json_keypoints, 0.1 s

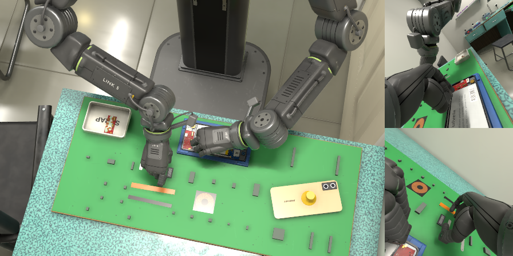R 512 15 38, 3 13 -99, 100 -1 3, 18, tips 14 18 90, 14 61 91, 5 36 62, -8 34 55, -18 32 50. L 427 79 51, 3 -38 -92, -30 88 -37, 0, tips 17 -37 67, 14 -41 105, 5 -36 63, -8 -34 55, -19 -33 50. Base. Camera 871 204 1462, -32 -10 -94, -22 98 -3
{"right": {"points": [508.4, -0.6, 157.4, 493.1, 15.3, 37.9, 530.8, 14.9, 39.0], "thumb": [13.6, 18.1, 90.3], "index": [13.8, 60.5, 91.2], "middle": [5.5, 36.4, 61.9], "ring": [-8.5, 33.7, 55.4], "little": [-18.0, 32.4, 49.6]}, "left": {"points": [424.5, 124.6, 161.5, 424.5, 87.5, 47.0, 430.5, 69.9, 54.4], "thumb": [17.4, -36.8, 67.5], "index": [14.2, -41.3, 105.0], "middle": [4.8, -36.3, 62.8], "ring": [-8.0, -33.9, 55.2], "little": [-19.1, -32.7, 50.1]}, "base": [0.0, 0.0, 0.000]}

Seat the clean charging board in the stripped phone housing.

{"right": {"points": [486.4, 7.9, 168.3, 468.5, 23.6, 49.1, 506.4, 23.9, 49.5], "thumb": [13.7, 17.9, 90.3], "index": [14.0, 60.0, 91.3], "middle": [5.5, 36.8, 61.6], "ring": [-8.6, 33.8, 54.6], "little": [-17.9, 32.5, 49.6]}, "left": {"points": [415.3, 154.9, 154.4, 414.7, 117.6, 39.9, 420.7, 100.0, 47.4], "thumb": [17.7, -37.2, 67.2], "index": [14.1, -39.9, 105.1], "middle": [4.8, -36.3, 62.7], "ring": [-8.0, -33.9, 55.1], "little": [-18.6, -32.4, 50.8]}}
